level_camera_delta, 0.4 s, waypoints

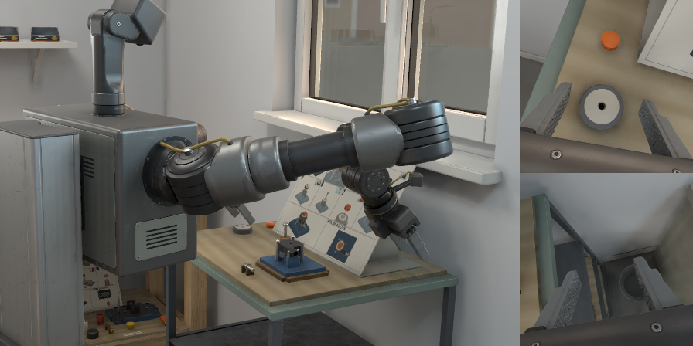R 328 484 1542, 55 79 29, 46 1 -89, 60. L -36 571 2089, 53 78 34, 53 0 -85, 76. Base. Camera 631, 0 21 98, 100 -2 0

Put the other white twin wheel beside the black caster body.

R500500500500500500500 L500513501 B500500500
